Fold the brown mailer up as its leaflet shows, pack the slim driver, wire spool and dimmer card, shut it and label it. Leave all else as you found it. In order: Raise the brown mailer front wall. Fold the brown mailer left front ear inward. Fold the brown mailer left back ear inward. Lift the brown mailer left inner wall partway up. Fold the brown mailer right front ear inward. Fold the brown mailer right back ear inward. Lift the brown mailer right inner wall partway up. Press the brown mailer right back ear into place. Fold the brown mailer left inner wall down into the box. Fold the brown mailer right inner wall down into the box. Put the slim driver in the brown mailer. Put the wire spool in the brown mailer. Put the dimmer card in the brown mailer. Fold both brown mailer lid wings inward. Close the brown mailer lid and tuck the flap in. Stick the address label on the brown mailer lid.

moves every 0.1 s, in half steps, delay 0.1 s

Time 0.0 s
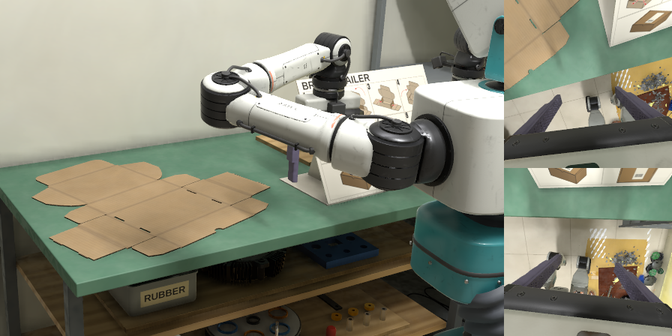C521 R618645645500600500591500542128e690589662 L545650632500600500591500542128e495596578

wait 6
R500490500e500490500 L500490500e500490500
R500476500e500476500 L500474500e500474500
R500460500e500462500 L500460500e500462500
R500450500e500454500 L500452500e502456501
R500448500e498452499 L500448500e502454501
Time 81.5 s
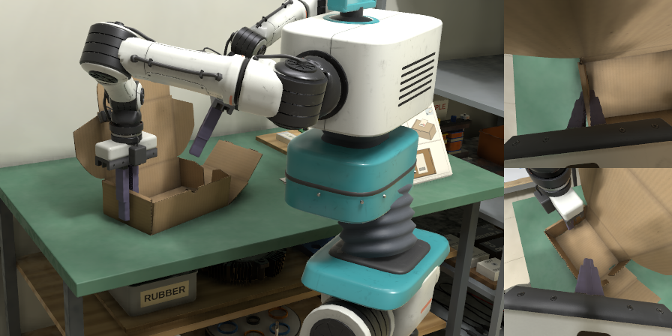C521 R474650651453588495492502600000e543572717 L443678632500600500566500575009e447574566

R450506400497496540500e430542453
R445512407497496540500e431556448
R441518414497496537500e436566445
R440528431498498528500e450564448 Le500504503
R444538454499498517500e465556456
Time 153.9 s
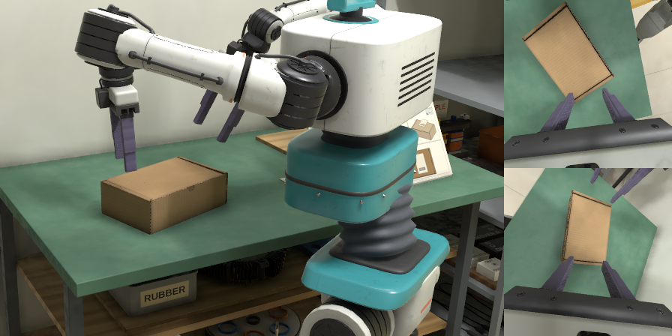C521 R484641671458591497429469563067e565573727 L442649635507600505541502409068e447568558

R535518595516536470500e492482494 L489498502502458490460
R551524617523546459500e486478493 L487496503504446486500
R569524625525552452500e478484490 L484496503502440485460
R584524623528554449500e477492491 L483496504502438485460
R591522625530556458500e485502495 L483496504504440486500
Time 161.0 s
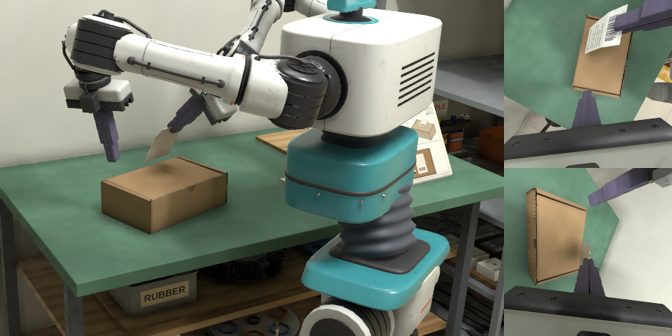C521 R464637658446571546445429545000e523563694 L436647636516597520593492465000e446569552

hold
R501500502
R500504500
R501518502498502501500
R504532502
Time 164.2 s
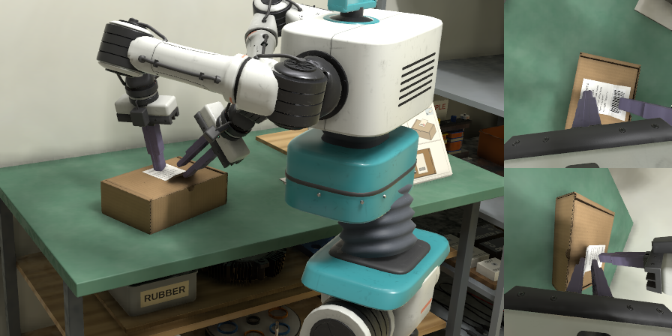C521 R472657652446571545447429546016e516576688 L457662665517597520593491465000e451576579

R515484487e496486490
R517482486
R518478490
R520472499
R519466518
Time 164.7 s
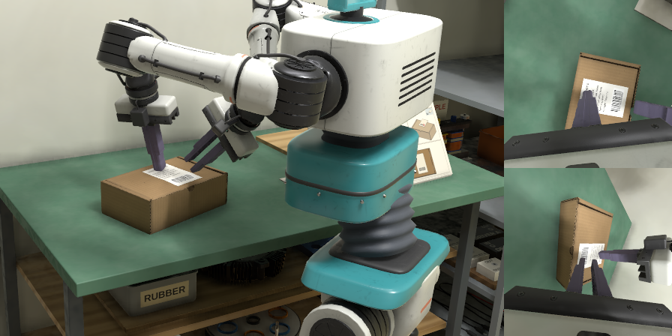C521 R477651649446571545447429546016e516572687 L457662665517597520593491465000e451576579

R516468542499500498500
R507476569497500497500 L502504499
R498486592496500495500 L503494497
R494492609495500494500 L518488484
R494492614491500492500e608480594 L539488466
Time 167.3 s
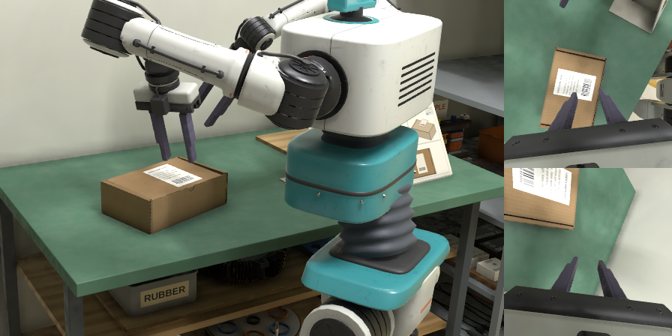C521 R477642704453582533439444555050e566565726 L466648645517597520593491465051e448563556

L432482419e497502415
L432482419e501506419
L432482419e507504425
L432484419
L436484426
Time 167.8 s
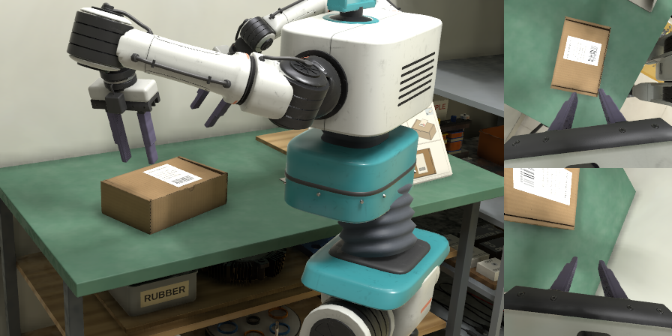C521 R477642704454582532439444555050e566565726 L447642622517596520593491465051e449565533

L461490455
hold
L500500500
hold
hold
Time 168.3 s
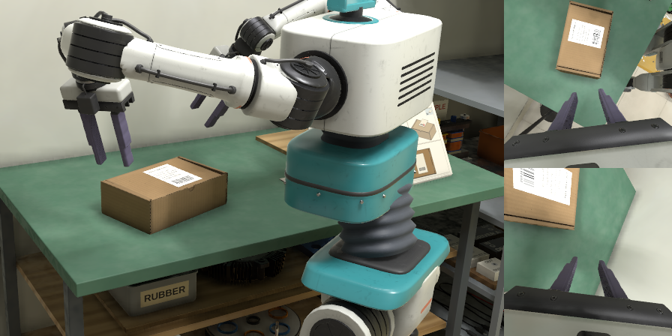C521 R477642704454582533439444555050e566565726 L440640614517596520593491465051e450566529

hold
hold
hold
hold
hold
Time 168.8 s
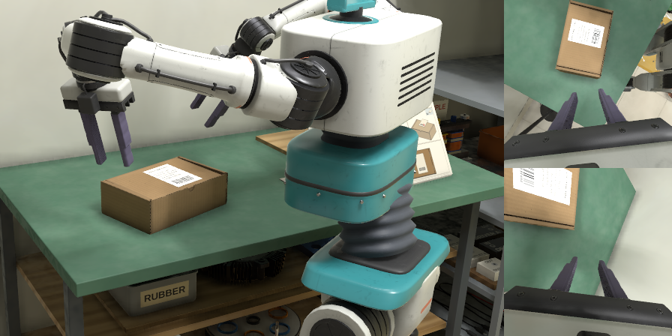C521 R477642704454582533439444555050e566565726 L440640614517597520593491465051e450566529

hold
hold
hold
hold
hold
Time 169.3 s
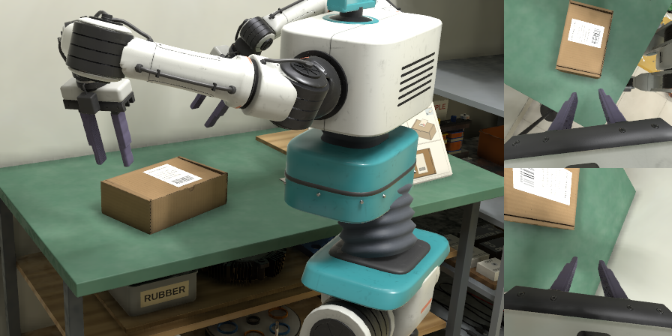C521 R477642704454582533439444555050e566565726 L440640614517597520593491465051e450566529

done
